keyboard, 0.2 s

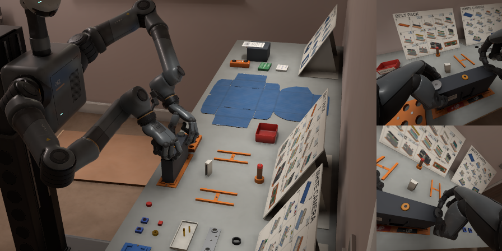R -93 852 1370, 0 100 0, 79 0 -61, 10, tips 15 27 107, 25 64 109, 6 45 64, -14 42 57. L -48 871 1518, -13 87 -48, -96 1 27, 34, tips 17 -19 123, 26 -70 124, 6 -70 124, -14 -43 56. Base. Camera 1789, -1 47 88, 100 3 0

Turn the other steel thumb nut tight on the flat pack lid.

R> z4 thumb 0 -2 0 index 0 2 0 L> x15
